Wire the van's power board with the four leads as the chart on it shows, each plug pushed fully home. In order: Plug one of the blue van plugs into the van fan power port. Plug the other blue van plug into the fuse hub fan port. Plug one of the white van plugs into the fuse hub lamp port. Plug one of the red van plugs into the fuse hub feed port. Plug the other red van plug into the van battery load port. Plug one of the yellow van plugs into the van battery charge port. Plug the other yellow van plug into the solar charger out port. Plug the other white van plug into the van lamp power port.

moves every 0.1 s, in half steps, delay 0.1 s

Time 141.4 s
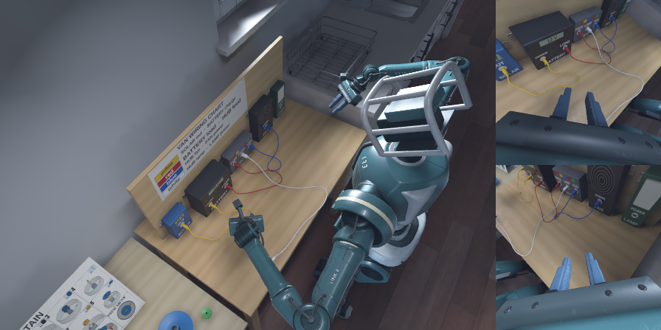C555 R572776517435574482474500597028e680724508 L480775389495574567600499509028e523724290

R482500489496494505500
R470502482496490508500
R460502475495488511500
R449502468492486513500
R442502461489486515500
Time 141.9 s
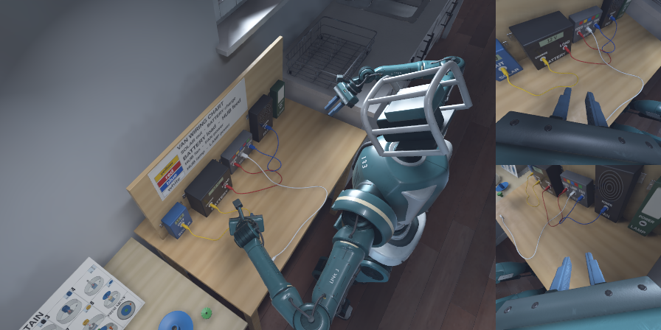C555 R566776514433570476467501595028e676726512 L480775390495574567600499509028e523724290

R433500452489484518500
R427500447490484520500
R420502442488484521500
R416502435487484522500e424526531
R415504431487486522500e420528526
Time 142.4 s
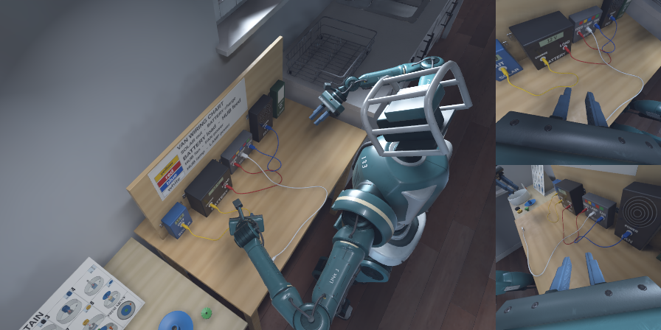C555 R547776500427554459453504588028e661731520 L480775390494574567600499509028e523724290

R413506428487488522500e412530522
R413510422488490521500e409538514
R412514416489494518500e404540508
R415520411489496515500e400544499
R418528401491498511500e397544491
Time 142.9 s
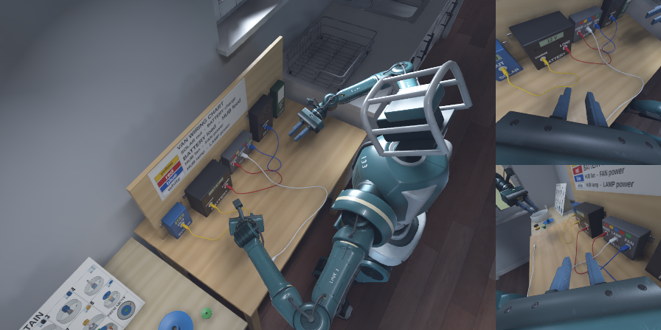C555 R524778480424534445443505582028e637740525 L480775390494574567600499509028e523724290

R424532399493498508500e397544481
R431538392496498505500e396542472
R437542387e398542463
R448546382502500496500
R459550376505498494500
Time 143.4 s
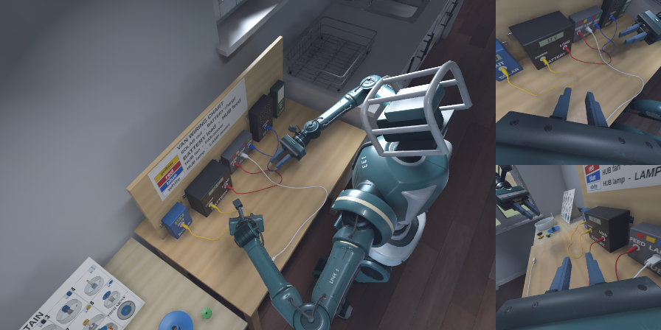C555 R504787452423525441441506580028e609752519 L480775390495574567600499509028e523724290

R470550378507496492500e418536441
R482548377509494491500e424536437
R492546377513492491500e430528435
R502544377515490489500e435524431
R511540386515488489500e444518434
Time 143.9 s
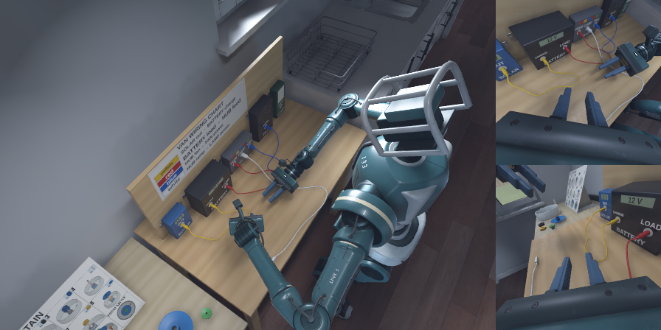C555 R496800418428535440438505578028e587761503 L480775390495574567600499509028e523724290

R518534393515488489500e451514437
R523530402513486491500e458512439
R525526412513486491500e466510443
R526518424511488492500e471506450
R524514435510488493500e475502456
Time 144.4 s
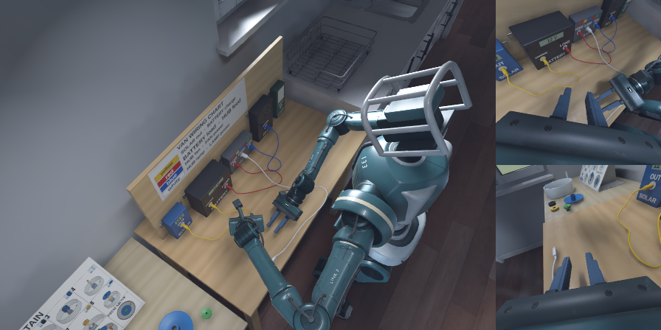C555 R501809390439549437429502570028e574765486 L480775390495574567600499509028e523724290

R521512447508490494500e481502464
R518508460508492497500e487502472
R513504473
R507502485502498499500
hold
